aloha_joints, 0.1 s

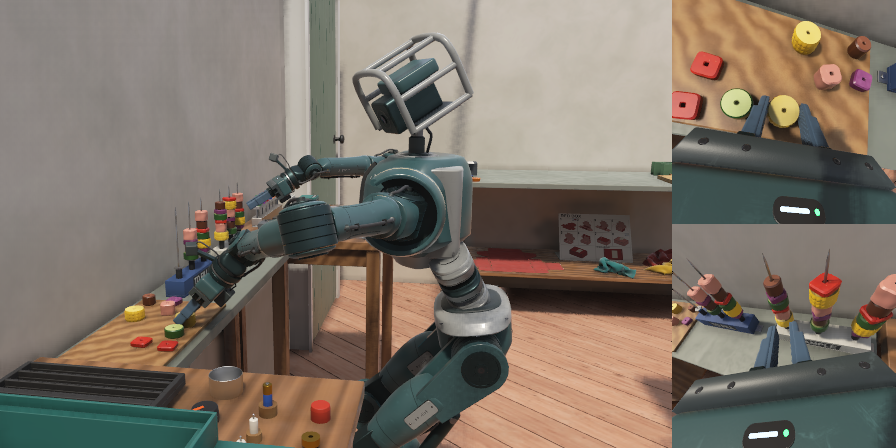R joints 102 80 -99 120 -111 35 28, 528 -281 950, 79 35 -50, 41 -91 -1, 16. L joints 105 68 -122 125 -140 54 78, 497 288 812, 68 1 -73, 1 -100 0, 41. Torso joints 259. Base. Camera -26 1418 1264, 17 -96 -21, -99 -17 0
[1.837, 1.191, -2.130, 2.176, -2.440, 0.948, 1.354, 0.37, 1.778, 1.402, -1.723, 2.099, -1.931, 0.612, 0.494, 0.15, 0.259, 0.000, 0.000, 0.000]

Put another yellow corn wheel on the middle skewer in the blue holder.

[1.852, 1.196, -2.124, 2.181, -2.418, 0.957, 1.339, 0.35, 1.778, 1.403, -1.723, 2.099, -1.932, 0.612, 0.494, 0.15, 0.259, 0.000, 0.000, 0.000]
